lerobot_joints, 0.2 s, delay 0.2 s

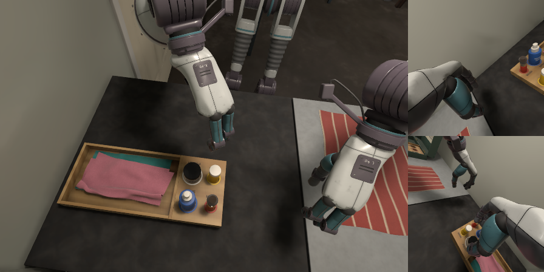R joints 47 21 -17 108 40 -92 -6, 711 -136 223, 0 0 -100, 81 59 0, 64, tips 21 15 153, 30 100 155, 6 100 155. L joints 86 39 -81 94 45 -64 55, 808 117 174, 0 0 -100, -99 11 0, 50, tips 21 -23 153, 30 -93 154, 6 -93 154. Torso joints 525. Base. Camera 970 -109 625, -49 -7 -87, -21 98 4
{"right_j1.pos": 47.5, "right_j2.pos": 20.9, "right_j3.pos": -16.6, "right_j4.pos": 107.6, "right_j5.pos": 39.8, "right_j6.pos": -92.4, "right_j7.pos": -6.4, "right_grip.pos": 54, "right_thumb_x.pos": 20.9, "right_thumb_y.pos": 15.5, "right_thumb_z.pos": 153.4, "right_index_x.pos": 30.0, "right_index_y.pos": 100.3, "right_index_z.pos": 155.0, "right_middle_x.pos": 5.6, "right_middle_y.pos": 100.3, "right_middle_z.pos": 154.6, "left_j1.pos": 86.2, "left_j2.pos": 39.2, "left_j3.pos": -80.9, "left_j4.pos": 94.2, "left_j5.pos": 44.7, "left_j6.pos": -64.0, "left_j7.pos": 55.1, "left_grip.pos": 42, "left_thumb_x.pos": 21.2, "left_thumb_y.pos": -22.8, "left_thumb_z.pos": 153.1, "left_index_x.pos": 29.8, "left_index_y.pos": -93.0, "left_index_z.pos": 154.1, "left_middle_x.pos": 6.2, "left_middle_y.pos": -93.4, "left_middle_z.pos": 154.2, "t1.pos": 524.8, "forward.pos": 0.0, "left.pos": 0.0, "turn_left.pos": 0.0}

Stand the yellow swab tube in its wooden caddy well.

{"right_j1.pos": 47.4, "right_j2.pos": 21.0, "right_j3.pos": -16.5, "right_j4.pos": 107.5, "right_j5.pos": 39.9, "right_j6.pos": -92.3, "right_j7.pos": -6.4, "right_grip.pos": 54, "right_thumb_x.pos": 21.0, "right_thumb_y.pos": 14.9, "right_thumb_z.pos": 153.4, "right_index_x.pos": 30.0, "right_index_y.pos": 100.6, "right_index_z.pos": 155.0, "right_middle_x.pos": 5.6, "right_middle_y.pos": 99.9, "right_middle_z.pos": 154.6, "left_j1.pos": 86.2, "left_j2.pos": 39.2, "left_j3.pos": -80.9, "left_j4.pos": 94.2, "left_j5.pos": 44.7, "left_j6.pos": -64.0, "left_j7.pos": 55.1, "left_grip.pos": 42, "left_thumb_x.pos": 21.3, "left_thumb_y.pos": -22.9, "left_thumb_z.pos": 153.1, "left_index_x.pos": 29.3, "left_index_y.pos": -93.3, "left_index_z.pos": 154.7, "left_middle_x.pos": 6.1, "left_middle_y.pos": -93.0, "left_middle_z.pos": 154.2, "t1.pos": 524.8, "forward.pos": 0.0, "left.pos": 0.0, "turn_left.pos": 0.0}
